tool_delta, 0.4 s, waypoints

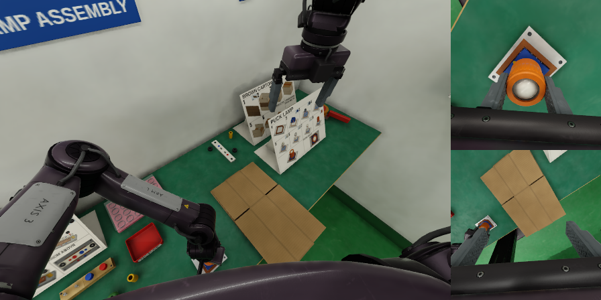R 169 253 347, 0 100 0, 99 0 16, 110. L -60 723 96, 0 100 0, -96 0 26, 48. Base. Camera 780, 0 78 63, 100 0 0

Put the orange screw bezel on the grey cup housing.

R500499500 L501500502500500604493 B500500500
